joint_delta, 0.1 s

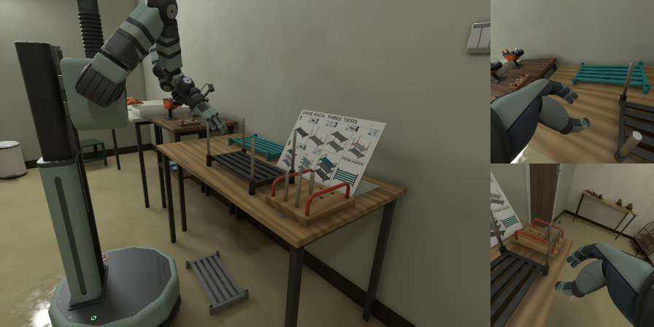R joints 143 -3 43 131 69 -6 116, 442 -185 939, 49 4 -87, 8 -100 0, 40, tips 13 13 104, 20 65 105, 5 66 106, -8 33 56. L joints 139 17 46 144 74 23 98, 445 190 943, 47 -28 -84, -51 -86 1, 40, tips 13 -13 104, 20 -66 105, 5 -66 105, -8 -34 56. Torso joints 669. Base. Camera 166 -1116 1147, 35 88 -33, 93 -37 1

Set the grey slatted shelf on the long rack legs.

R507499508513502497513499t500500500i500500500m500500500r500500499 L508498502516504498516499t500499500i499500501m500500500r500500499 B479500515
